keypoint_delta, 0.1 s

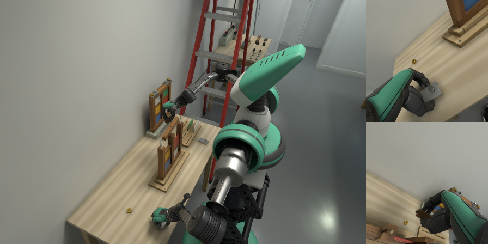R -40 820 1057, -3 100 3, -84 -4 54, 13, tips 14 32 124, 24 59 125, 6 61 125, -10 43 56, -22 42 51. L -44 1144 622, 0 100 0, 90 0 -44, 32, tips 15 -22 124, 23 -68 125, 6 -69 124, -10 -43 56, -22 -41 51. Base. Camera 1158, 3 62 78, 100 -5 0

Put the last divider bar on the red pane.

R525506470496499501516502485t502519494i498489496m499491496r500500500l500500500 L500501500487500506514501492t502480495i499510497m499508497r500500500l501501501 B500500500
